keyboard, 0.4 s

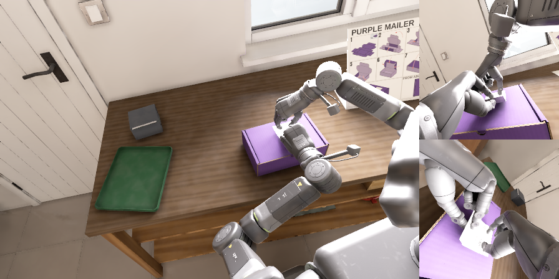R 175 680 617, -2 99 15, -99 0 -13, 11, tips 14 28 124, 15 64 125, 6 44 74, -10 40 66, -22 39 60. L 195 657 554, 7 72 69, 40 61 -68, 0, tips 15 -35 124, 16 -52 126, 6 -45 63, -10 -43 56, -22 -42 51. Base. Camera 770, -11 75 65, 99 14 0

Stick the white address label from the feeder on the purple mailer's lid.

R> z2 index 1 2 0 L> d4 f1 s18 z10 thumb 0 2 0 index 1 1 0 middle 0 1 7 ring 0 0 4 little 0 1 3
